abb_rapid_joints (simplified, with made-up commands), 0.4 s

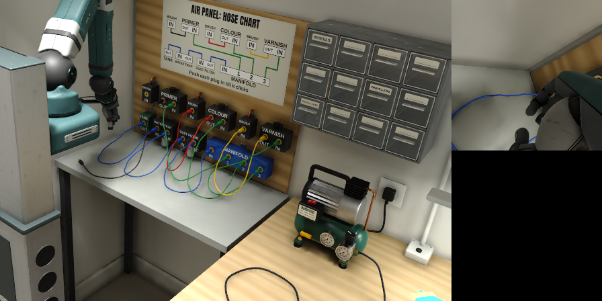R joints -23 41 137 -35 -15, 438 169 141, 8 -14 -99, 81 58 -1, 12, tips 17 28 106, 18 66 108, 7 44 74. Torso joints 770. Camera -746 -1068 897, 77 47 -43, 56 -82 10
MoveAbsJ [-23.3,41.2,136.8,-35.2,-15.3], v10, fine, tool0;
g_MoveTo 11.9;
Set_thumb [16.9,27.7,106.1];
Set_index [17.6,65.5,107.6];
Set_middle [6.6,43.6,74.4];
Set_torso [769.6];

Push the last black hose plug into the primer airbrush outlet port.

MoveAbsJ [-26.0,51.2,142.4,-56.4,11.7], v300, fine, tool0;
Set_thumb [17.2,28.1,106.2];
Set_index [17.6,65.2,107.5];
Set_middle [6.6,43.7,74.6];
